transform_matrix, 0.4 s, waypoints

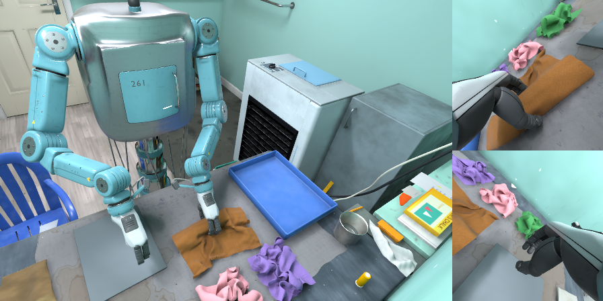R 524 -202 104, 0 0 -100, 100 0 0, 28, tips 15 25 124, 21 68 126, 4 68 125. L 496 37 18, 4 0 -100, -100 -2 -4, 49, tips 16 -13 124, 21 -77 125, 4 -77 125. Base. Camera 945 -253 814, -62 46 -64, 53 84 9
right matrix: 0.002 1.000 0.002 0.524 1.000 -0.002 0.001 -0.202 0.001 0.002 -1.000 0.104; gripper: 0.028; thumb: 0.015 0.025 0.124; index: 0.021 0.068 0.126; middle: 0.004 0.068 0.125
left matrix: 0.016 -0.999 0.041 0.496 -1.000 -0.016 -0.001 0.037 0.001 -0.041 -0.999 0.018; gripper: 0.049; thumb: 0.016 -0.013 0.124; index: 0.021 -0.077 0.125; middle: 0.004 -0.077 0.125
base: 0.000 0.000 0.000

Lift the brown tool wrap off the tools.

right matrix: 0.002 1.000 0.002 0.524 1.000 -0.002 0.001 -0.203 0.001 0.002 -1.000 0.104; gripper: 0.029; index: 0.021 0.070 0.125; middle: 0.004 0.069 0.125
left matrix: 0.010 -0.999 0.040 0.496 -1.000 -0.010 -0.002 0.037 0.002 -0.040 -0.999 0.021; gripper: 0.033; thumb: 0.016 -0.030 0.122; index: 0.020 -0.066 0.124; middle: 0.004 -0.071 0.124
